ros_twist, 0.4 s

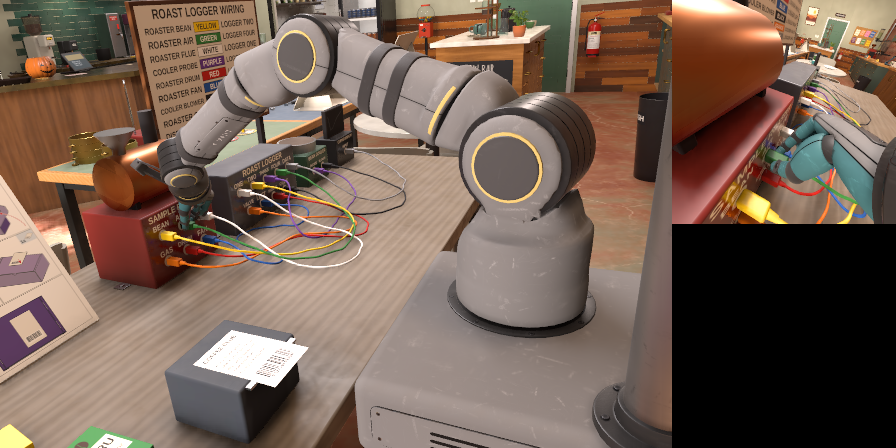R 680 -188 99, 53 0 -85, 0 -100 0, 2, tips 9 29 104, 13 49 106, 6 38 53. Base. Camera 0 523 448, 43 -82 -37, -90 -43 -8

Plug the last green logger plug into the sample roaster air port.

twist: {linear: {x: -0.004, y: 0.004, z: -0.001}, angular: {x: 0.00, y: 0.00, z: 0.00}}
gripper: {position: 0.000}
thumb: {thumb_x: -0.003, thumb_y: -0.001, thumb_z: -0.002}
index: {index_x: 0.000, index_y: -0.002, index_z: -0.002}
middle: {middle_x: 0.000, middle_y: 0.000, middle_z: 0.000}
cmd_vel: {linear: {x: 0.000, y: 0.000}, angular: {z: 0.000}}
